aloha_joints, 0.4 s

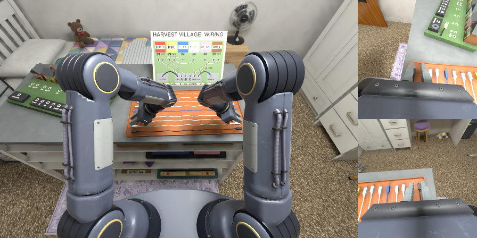R joints -27 49 -21 99 -57 65 -41, 474 -275 96, 2 -73 -68, -100 -3 -1, 18. L joints -22 51 -4 96 -58 80 -32, 460 212 97, -2 73 -68, 100 3 0, 18. Torso joints 538. Base. Head 0 54. Camera 36 0 696, 58 0 -81, 0 -100 0
[-0.391, 0.895, -0.070, 1.667, -1.013, 1.393, -0.558, 0.16, -0.471, 0.857, -0.370, 1.729, -0.993, 1.142, -0.716, 0.17, 0.538, 0.000, 0.000, 0.000, 0.000, 0.951]

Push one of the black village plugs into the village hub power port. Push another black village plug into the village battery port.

[-0.440, 1.121, -0.133, 1.612, -1.060, 1.455, -0.417, 0.16, -0.486, 1.086, -0.437, 1.704, -1.091, 1.151, -0.537, 0.17, 0.539, 0.000, 0.000, 0.000, 0.001, 0.950]
